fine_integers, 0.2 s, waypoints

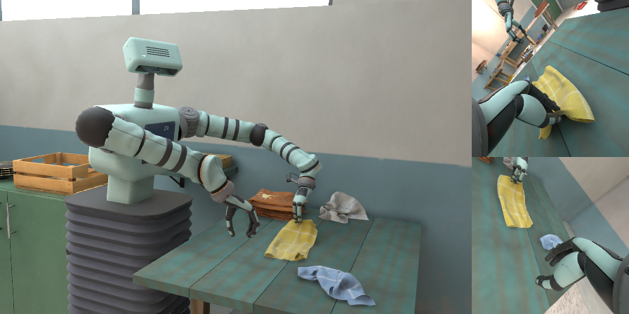R 499 -219 934, 0 0 -100, 83 55 0, 31, tips 13 18 105, 18 61 105, 3 61 106. L 551 183 862, 0 2 -100, -3 100 2, 0, tips 11 -28 105, 19 -40 105, 3 -41 105. Base. Camera 919 -1264 1324, -38 91 -16, 92 39 3
49895,-21885,93362,-14860,-27677,-65,3079,1264,1758,10450,1801,6096,10533,306,6099,10578,55059,18320,86243,-491,31378,290,0,1086,-2825,10502,1854,-4021,10492,301,-4146,10541,0,0,0

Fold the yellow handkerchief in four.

49883,-21863,93345,-14860,-27680,-72,3026,1254,1731,10445,1790,6052,10543,309,6054,10571,55115,17182,87491,-339,31405,624,0,1306,-4109,10117,1703,-3426,10228,345,-3781,10367,0,-2,2
